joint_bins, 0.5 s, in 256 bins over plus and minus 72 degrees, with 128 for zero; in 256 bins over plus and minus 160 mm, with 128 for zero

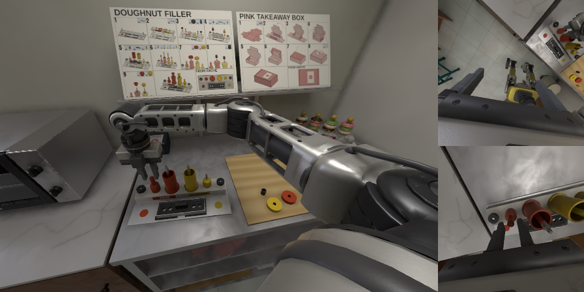R joints 85 20 -86 76 -96 91 -93, 516 -77 123, 0 0 -100, -52 -86 0, 27. L joints 160 39 -120 94 -38 107 -131, 330 200 468, 0 0 -100, 0 -100 0, 110. Torso joints 441. Base. Head -38 36. Camera 110 -53 489, 64 -49 -59, -61 -79 0

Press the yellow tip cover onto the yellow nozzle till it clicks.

137 145 135 150 138 141 144 62 128 128 128 128 128 128 128 255 128 128 128 128 128 128
